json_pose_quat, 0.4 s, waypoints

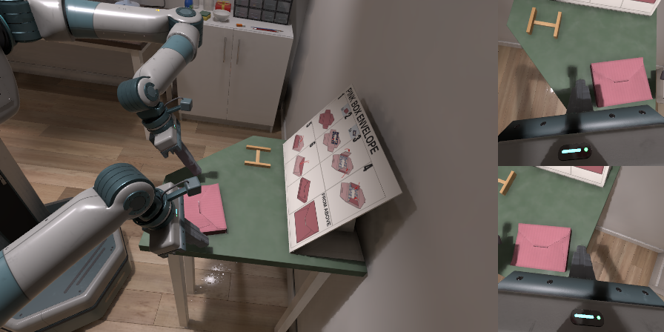R 714 -49 42, 36 31 -88, 46 -88 -12, 0. L 610 152 43, 46 13 -88, 46 -88 11, 0. Base. Camera 839 -350 611, -11 71 -70, 95 27 12
{"right": {"position": [0.714, -0.049, 0.042], "rotation": [0.115, -0.945, -0.217, -0.218], "gripper": 0.000}, "left": {"position": [0.610, 0.152, 0.043], "rotation": [0.004, -0.937, -0.246, -0.248], "gripper": 0.000}, "base": [0.000, 0.000, 0.000]}

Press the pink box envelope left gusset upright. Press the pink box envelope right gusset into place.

{"right": {"position": [0.709, -0.114, 0.095], "rotation": [0.152, -0.944, -0.209, -0.206], "gripper": 0.084}, "left": {"position": [0.580, 0.199, 0.096], "rotation": [-0.033, -0.932, -0.255, -0.254], "gripper": 0.086}}
